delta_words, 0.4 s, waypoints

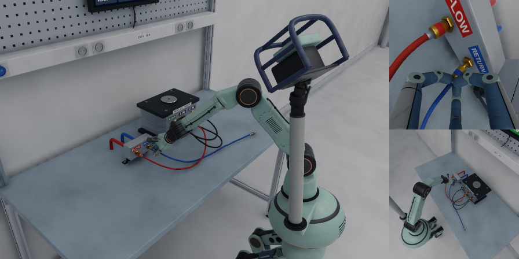R -160 946 1392, -50 76 42, 26 -33 91, 4, tips 0 -11 133, 6 3 127, -7 10 134. Base. Camera 1009, 2 51 86, 100 -4 0

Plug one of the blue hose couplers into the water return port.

R left 2 away 1 close 3t500507495i499499501m509489492 B500500500
